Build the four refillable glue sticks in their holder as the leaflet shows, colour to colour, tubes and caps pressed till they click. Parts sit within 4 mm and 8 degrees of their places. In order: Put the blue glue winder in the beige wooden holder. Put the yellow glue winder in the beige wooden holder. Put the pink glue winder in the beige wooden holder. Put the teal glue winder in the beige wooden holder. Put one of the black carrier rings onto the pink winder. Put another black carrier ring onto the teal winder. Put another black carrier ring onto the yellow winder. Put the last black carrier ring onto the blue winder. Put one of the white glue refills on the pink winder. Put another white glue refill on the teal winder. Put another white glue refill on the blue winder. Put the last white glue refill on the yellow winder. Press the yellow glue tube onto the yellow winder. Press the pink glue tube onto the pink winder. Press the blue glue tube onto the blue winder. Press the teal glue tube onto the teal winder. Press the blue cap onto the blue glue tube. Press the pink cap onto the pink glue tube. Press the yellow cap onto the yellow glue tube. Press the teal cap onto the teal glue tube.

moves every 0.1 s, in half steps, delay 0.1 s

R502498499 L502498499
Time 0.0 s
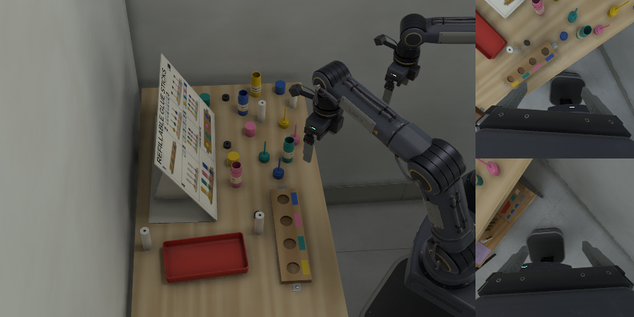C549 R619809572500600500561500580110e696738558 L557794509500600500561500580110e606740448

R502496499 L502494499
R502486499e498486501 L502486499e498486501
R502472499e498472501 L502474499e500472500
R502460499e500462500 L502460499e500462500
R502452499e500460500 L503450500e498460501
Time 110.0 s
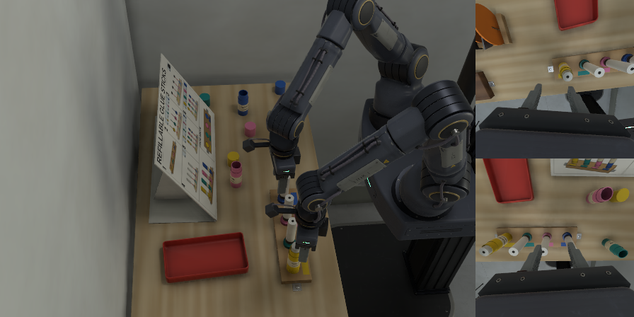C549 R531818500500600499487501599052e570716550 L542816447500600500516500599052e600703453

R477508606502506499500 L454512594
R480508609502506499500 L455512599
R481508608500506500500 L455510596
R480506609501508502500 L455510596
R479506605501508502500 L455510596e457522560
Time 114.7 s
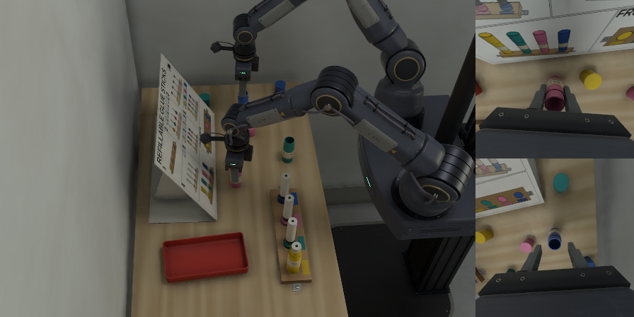C549 R509831600500600500508500600052e567719601 L503847526500600500516500599033e559738501

L503490497500500500490
L506468495
L511442488
L523424475
L537422463500498500500
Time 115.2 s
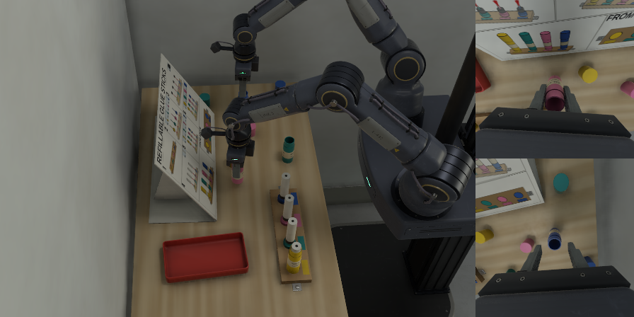C549 R509831600500600500508500600052e567719601 L505838524500600500516500599033e561733500

L546426453
L554436446500498500500
L559442439
L562448437499498498500
L563456436500496497500
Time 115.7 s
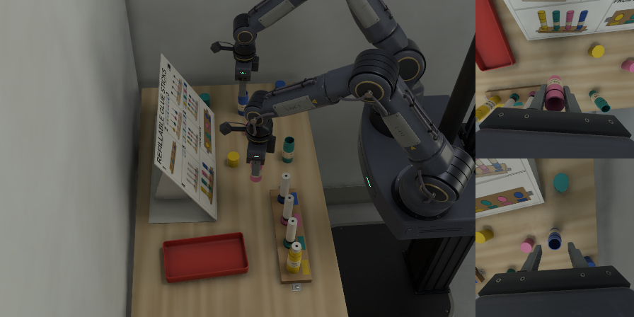C549 R509831600500600500508500600052e567719601 L518820510499600500514500599033e575715488

L563460436
L563464436500498500500
L559470439500498500500
L546482453499498498500
L534492466499498498500
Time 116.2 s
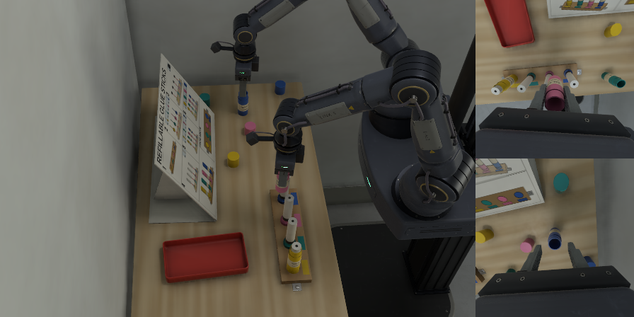C549 R509830600500600500508500600052e567719601 L534811494500600501512499599033e591703474

L520502480
L511506488
L508506494e499500508
L503504497e499500508
hold
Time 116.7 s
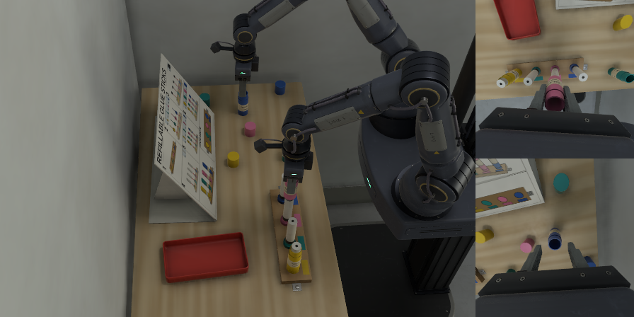C549 R509831600500600500508500600052e567719601 L538812490500600500511500599033e595702472

L502500499
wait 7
L503504500
L503508500
L503512500
L503514500
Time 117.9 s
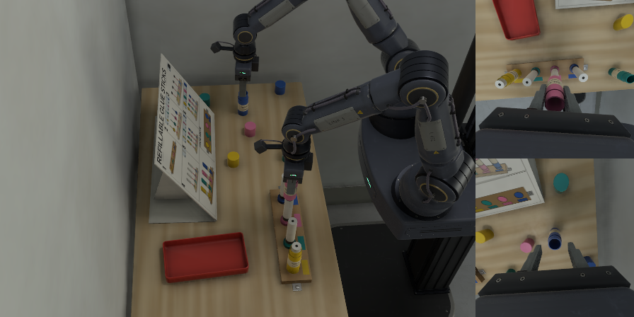C549 R509830600500600500508500600052e567719601 L538813490500600500511500599033e594702472

L502514499
L502512499
L504506499
hold
hold
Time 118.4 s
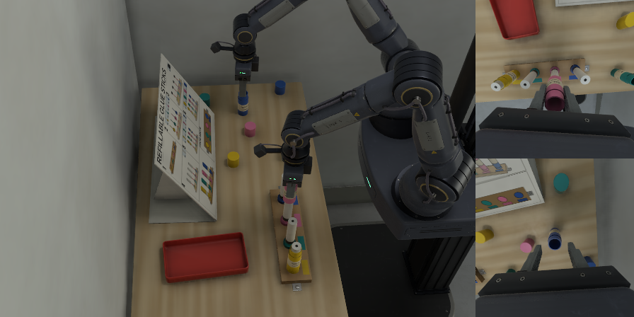C549 R509831600500600500508500600052e567719601 L538816490500600500511500599033e592703473

hold
L500524500
L500552500
L500574500
L502580499
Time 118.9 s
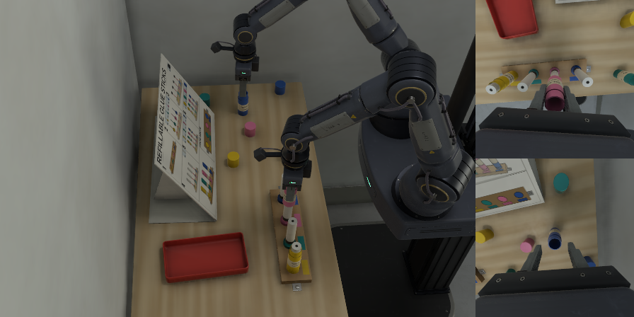C549 R509830600500600500508500600052e567719601 L538822490500600500511500599033e588705475

L503564497
L503542497
L502528499
R502502499 L502526499
R502522499 L500526500
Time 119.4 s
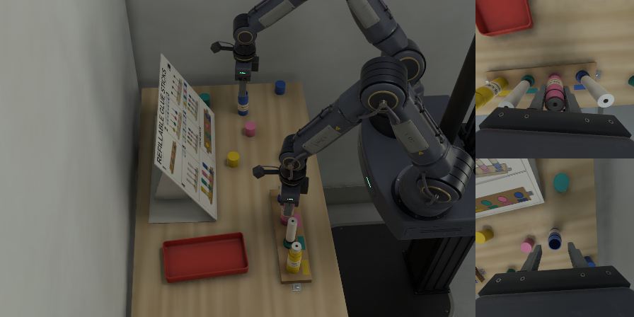C549 R509830600500600500508500600052e567719601 L538838490500600500511500599033e577712479

R502544499 L502526499
R503558497 L502520499
R500560497 L502518499
R500546500 L502508499
R500528500 L502500499
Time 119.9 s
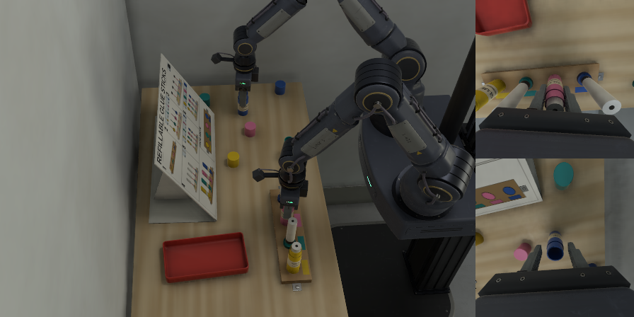C549 R509842600500600500508500600052e561725601 L538840490500600500511500599033e575714479

R502510499e495508507 L502498499
hold
L504498499
R503498497500500500460 L504498499500500500519
R503498497500500500460
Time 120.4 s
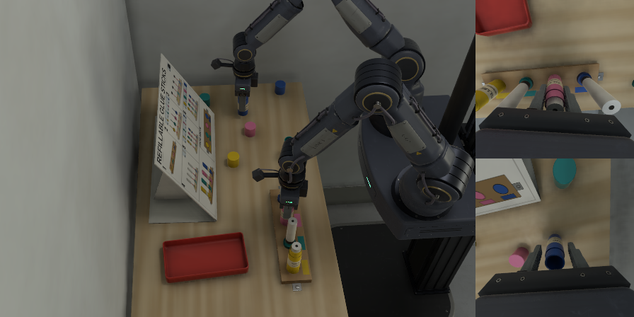C549 R509847600500600500508500600052e559728602 L538840490500600500511500599033e575713479

R502498499500500500460
hold
R503498500500500500460
R503498500501500502490
R502494499501500502490 L500494500
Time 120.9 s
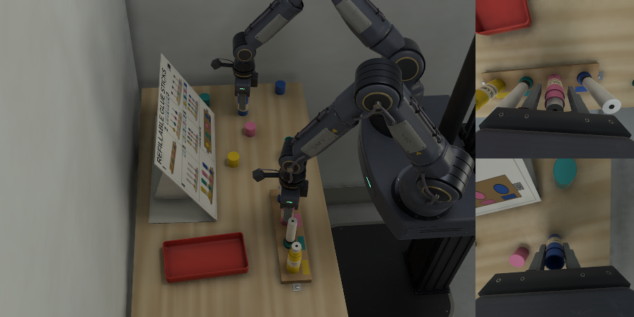C549 R509846600500600500508500600032e559727602 L538840490500600500511500599052e575713479

R503470495500500500490 L500474500
R505440488 L502450499
R511418470500498500500 L505426496
R517412452 L505412490
R522422434500496500500 L508416469500504500500
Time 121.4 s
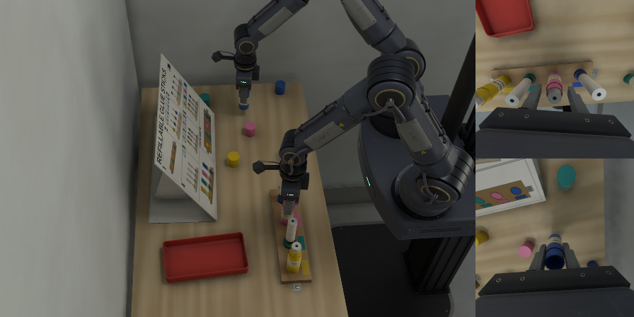C549 R510835597500600500507500600032e565720600 L538830490500600500511500599052e583708477

R525434418 L513428450500510500500
R530446409502496499500 L517456428500514500500
R532456405502496499500 L521482414500516500500
R532466402499496498500 L521494411500518500500
R532474399499494498500 L521498414500516500500
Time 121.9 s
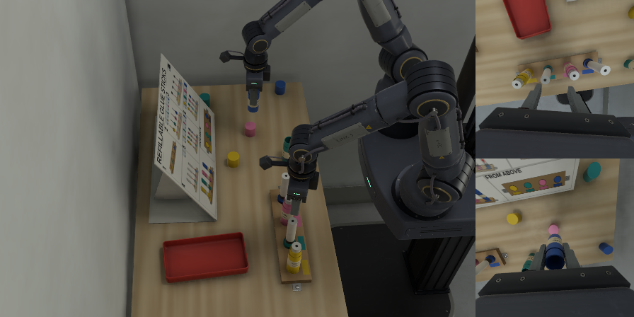C549 R517818575500600501504499600032e575710592 L541814475500600500521500598052e597702463

R532478396 L517498430499512498500
R534480398500496500500 L512498453497510500500
R534482398498494501500 L508498469498508501500
R532484399 L507498481
R534484398499496498500 L503498492
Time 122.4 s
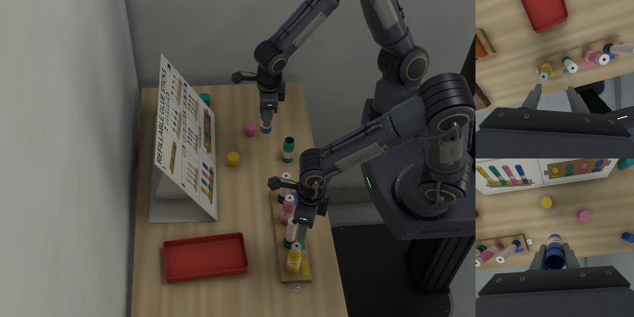C549 R525812547500600500499500600032e578707581 L545814458500600500532500595052e602701456

R534486398499496498500 L503500497
R534490398500494500500
R532492402
R527498417498496501500
R521502435
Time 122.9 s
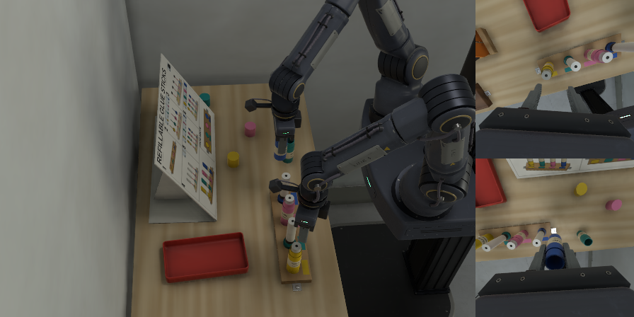C549 R534809519500600501496499600032e578707567 L545814457500600500532500595052e603701455

R514506461
R510508478500498500500
R503506492
R503506497
hold
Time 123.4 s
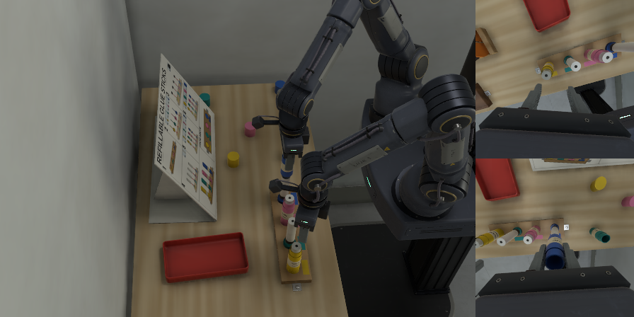C549 R537811508500600500493500600032e577709560 L545814457500600500532500595052e603701455

hold
hold
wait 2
R502500506 L501498504
hold
L501498504
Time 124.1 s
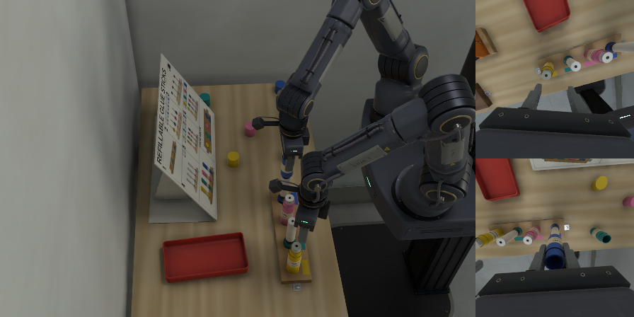C549 R537812509500600500493500600032e577709560 L545814457500600500532500595052e603701455

hold
hold
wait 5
R501502502
R501506502
R501510502
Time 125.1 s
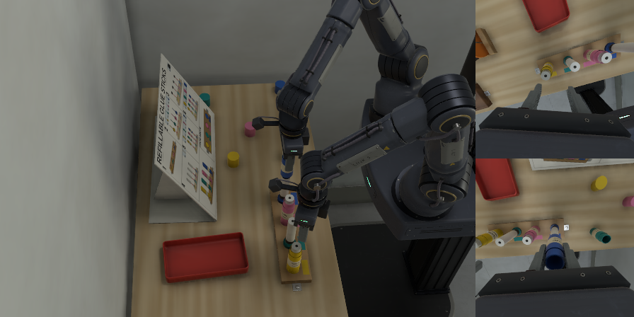C549 R537812509500600500493500600032e577709560 L545814457500600500532500595052e602701455

R501512502
R501514502
R501512502
hold
R501502502
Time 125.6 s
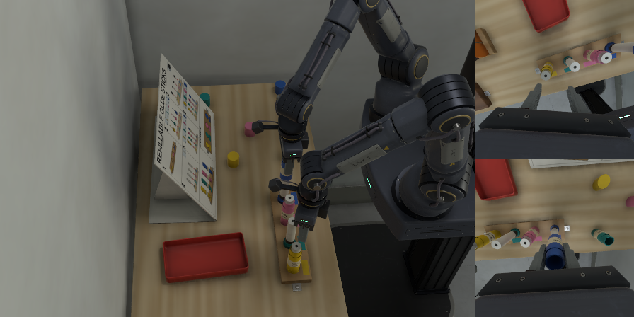C549 R537816509500600500493500600032e575710559 L545814457500600500532500595052e602701455

hold
hold
R503524500
R503550500
R501572502
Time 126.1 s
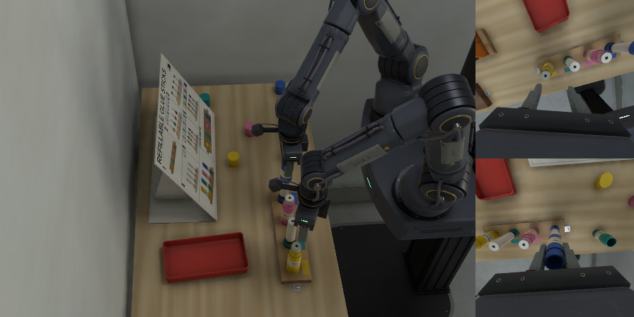C549 R537820509500600500493500600032e574711558 L545814457500600500532500595052e602701455

R501578502
R503564503
R503540503
R503528500
R502528499
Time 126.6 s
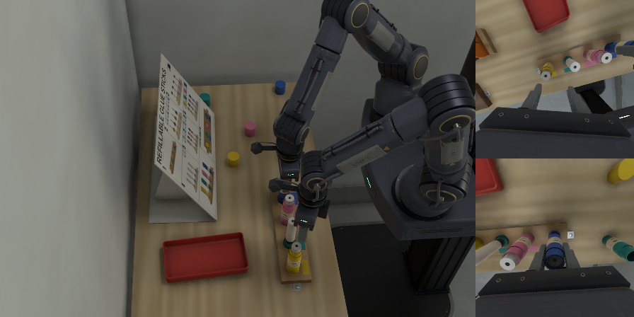C549 R537836509500600500493500600032e568718551 L545814457500600500532500595052e602701455

R500528500
R501524502
R503520503
R501516502
R501508502
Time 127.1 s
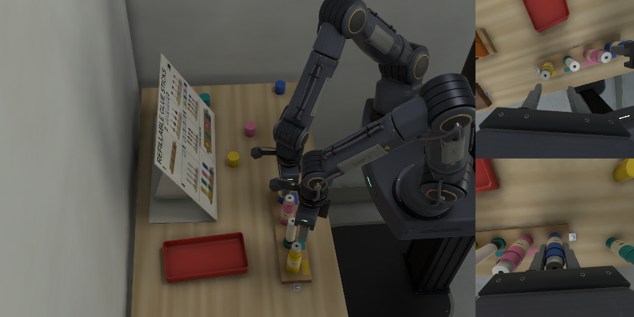C549 R537840508500600500493500600032e566721549 L546814458500600500532500595052e602701455

R503498503500500500520
hold
R503498503
hold
hold
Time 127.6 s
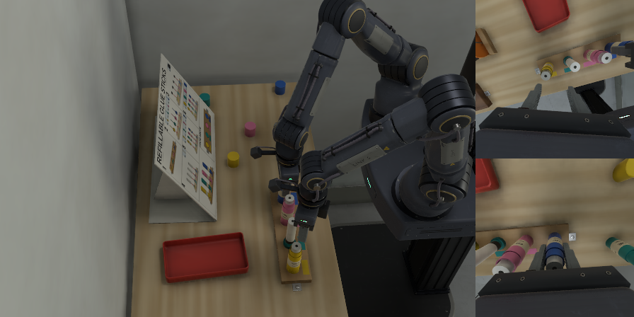C549 R537840509500600500493500600036e566721549 L545814457500600500532500595052e602702455

hold
R503492500
R503468500e506488519
R501440502 L502498506
R501416507 L502494530
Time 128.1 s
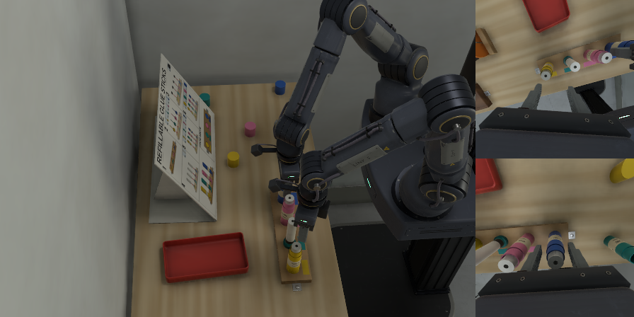C549 R537835509500600500493500600052e567719551 L545814457500600500532500595052e603702455

R503406516499500498500 L501492560
R502422546500498497500 L500498584
R504448576500496494500 L499504601
R507482594502496493500 L499508606e472500553
R506506603502494493500 L499510606
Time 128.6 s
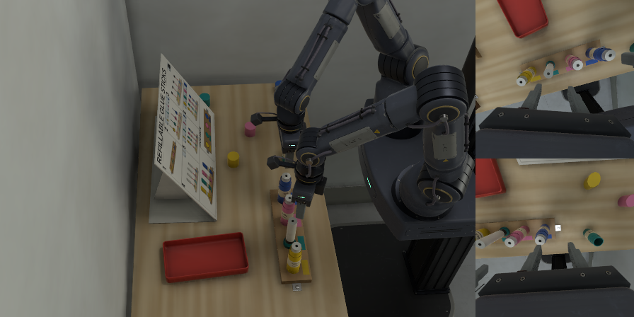C549 R537816520502600500492500600052e575709565 L545814477500600500532500595052e600701461

R505516608502494493500 L499512606
R506516605502496493500 L499512603
R506516605502494493500 L500512605
R507516601502494493500 L499512603
R507516601502496493500 L499514603
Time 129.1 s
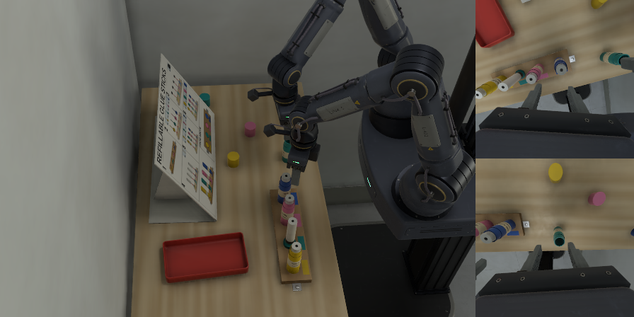C549 R538821549509600502486500599052e577707582 L544818506500600499532501595052e593703478

R504516604500496494500 L499516603
R504516604500494494500 L499516601
R506516603503494495500 L500518602
R506516603503494495500 L499524601
R506516603502494493500 L499526595
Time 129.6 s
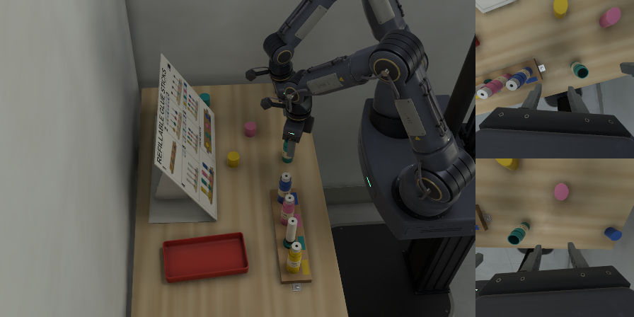C549 R540826578515599503481500598052e579708594 L543823535500600499532501595052e587709496

R506516603502496493500 L500526574
R506518603502496493500 L500526552
R506522600502494493500 L501522528
R505526598503494495500 L502516512
R505530595503494495500 L501508502
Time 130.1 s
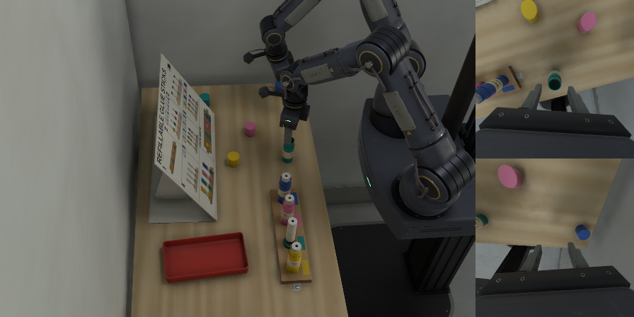C549 R541832606521598505476500597052e578712604 L543830550500600500532500595052e583717510

R507536591503496495500 L502502499
R504538570502496496500
R504534544
R504526523
R502518509
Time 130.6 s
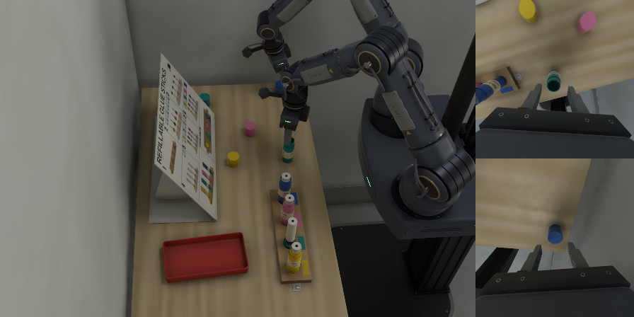C549 R541841626525597506473500596052e572720611 L543831551500600500532500595052e583717511

hold
R502502499502500499500
hold
hold
hold
